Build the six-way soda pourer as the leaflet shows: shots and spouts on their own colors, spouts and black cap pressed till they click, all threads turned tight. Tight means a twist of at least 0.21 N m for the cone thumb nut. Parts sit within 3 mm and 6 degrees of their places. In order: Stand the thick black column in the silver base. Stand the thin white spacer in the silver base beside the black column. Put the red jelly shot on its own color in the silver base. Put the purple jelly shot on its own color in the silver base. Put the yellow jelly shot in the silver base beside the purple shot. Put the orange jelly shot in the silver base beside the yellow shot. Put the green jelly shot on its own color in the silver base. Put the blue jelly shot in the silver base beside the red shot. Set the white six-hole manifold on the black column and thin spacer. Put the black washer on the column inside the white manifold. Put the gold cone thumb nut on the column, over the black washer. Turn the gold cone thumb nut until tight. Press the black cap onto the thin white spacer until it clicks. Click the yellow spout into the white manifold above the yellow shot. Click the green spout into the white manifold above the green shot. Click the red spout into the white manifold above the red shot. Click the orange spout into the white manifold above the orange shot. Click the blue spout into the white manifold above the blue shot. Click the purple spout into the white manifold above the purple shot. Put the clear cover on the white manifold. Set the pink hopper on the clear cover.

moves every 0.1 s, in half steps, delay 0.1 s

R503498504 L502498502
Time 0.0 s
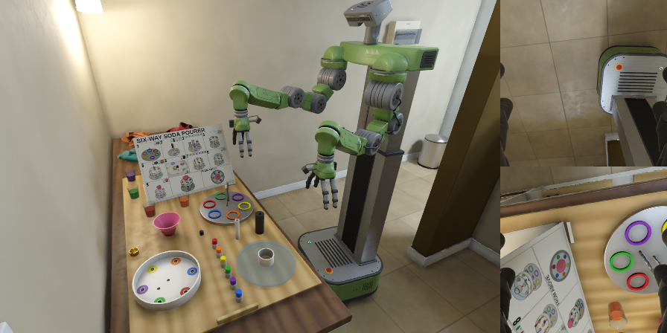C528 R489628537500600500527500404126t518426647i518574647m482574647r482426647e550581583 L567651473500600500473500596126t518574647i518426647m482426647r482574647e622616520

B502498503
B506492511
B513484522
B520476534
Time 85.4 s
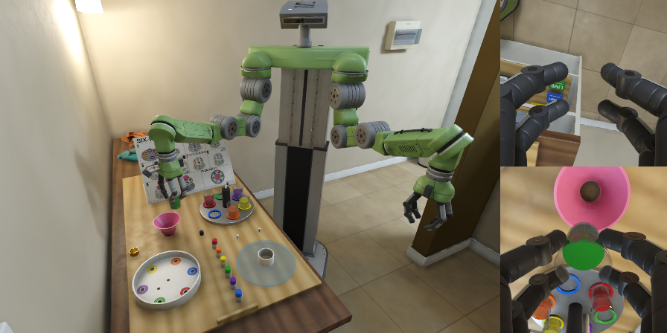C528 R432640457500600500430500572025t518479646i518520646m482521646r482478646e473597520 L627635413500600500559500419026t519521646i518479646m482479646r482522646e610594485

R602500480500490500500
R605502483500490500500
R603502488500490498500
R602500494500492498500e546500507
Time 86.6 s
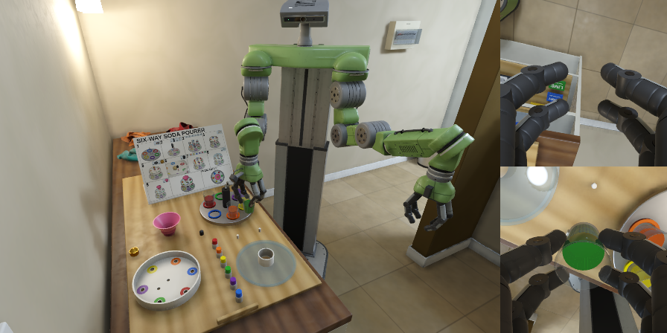C528 R500641453499600500419499559025t518479646i518520646m482521646r482478646e504602526 L628635413500600500559500419026t519521646i518479646m482479646r482522646e610593485

R574500523t500508497i499490497m499488496r499512496
R555500518500500498500
R528500510
hold
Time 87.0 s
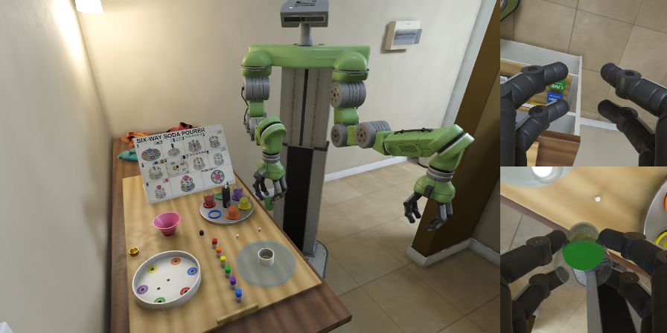C528 R518642457500600500418500558025t519479646i518520646m482521646r482479646e510604530 L628635413500600500559500419026t519521646i518479646m482479646r482522646e610593485

hold
hold
hold
hold
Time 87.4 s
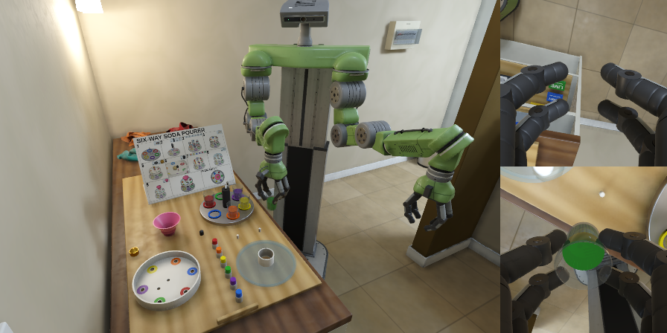C528 R518642457500600500418500558025t519479646i518520646m482521646r482479646e510604530 L627635413500600500559500419026t519521646i518479646m482479646r482522646e610593485

R499498504
R497498505
hold
hold
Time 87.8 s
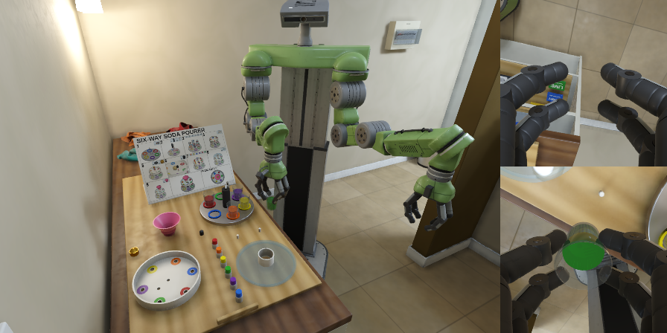C528 R518642457500600500418500558025t519479646i518520646m482521646r482479646e510604530 L628635413500600500559500419026t519521646i518479646m482479646r482522646e610593485

Rt500507498i499490497m499488496r499512496
Ri499490497m499488496r499512496
Ri499490497m499488496r499512496 B500501499
Ri499490497m499488496r499512496 B500504494
Ri499490497m499488496r499512496 B500507487
Ri499490497m499488496r499512496 B500511480
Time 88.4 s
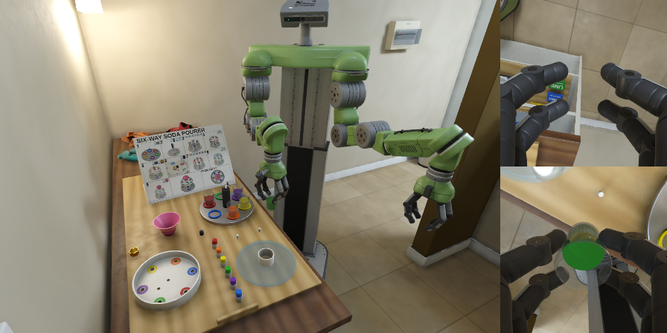C528 R517642457500600500419500558025t519479646i518520646m482521646r482479646e511604530 L627635412500600500558500419026t519521646i518479646m482479646r482522646e610593485

Ri499490497m499488496r499512496 B501514474
Ri499490497m499488496r499512496 B501518467
Ri499490497m499488496r499512496 B501522461
Ri499490497m499488496r499512496 B501525455
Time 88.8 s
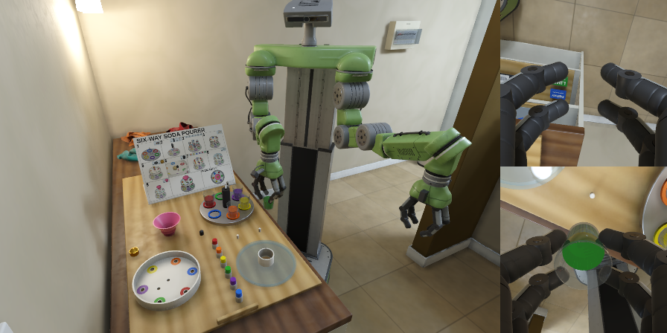C528 R514642458500600500423500564025t519479646i518520646m482521646r482479646e513604532 L620635405500600500552500414026t519521646i518479646m482479646r482522646e609593478

Ri499490497m499488496r499512496 B501527450
Ri499490497m499488496r499512496 B501530444
Ri499490497m499488496r499512496 B502533439
Ri499490497m499488496r499512496 B502536435
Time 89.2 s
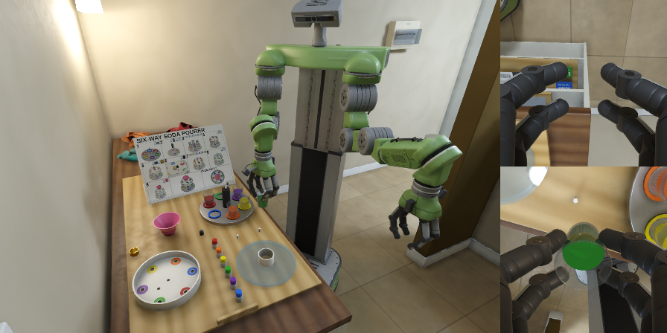C528 R509642462500600500434500575025t519479646i518520646m482521646r482479646e518604534 L605635393500600500538500408026t519521646i518479646m482479646r482522646e605593467

R500500502i499490497m499488496r499512496 B502538431
Ri499490497m499488496r499512496 B503540427
Ri499490497m499488496r499512496 B503542423
Ri499490497m499488496r499512496 B503543421
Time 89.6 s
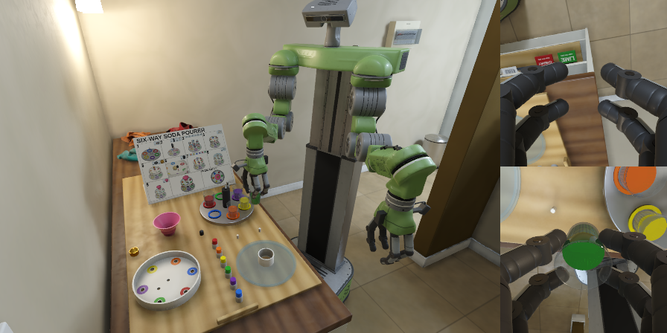C528 R502642467500600500451500587025t519479646i518520646m482521646r482479646e526604536 L582635380500600500518500402026t519521646i518479646m482479646r482522646e597593452

Ri499490497m499488496r499512496 B503545418
Ri499490497m499488496r499512496 B504546417
Ri499490497m499488496r499512496 B504546416
Ri499490497m499488496r499512496 B504546415
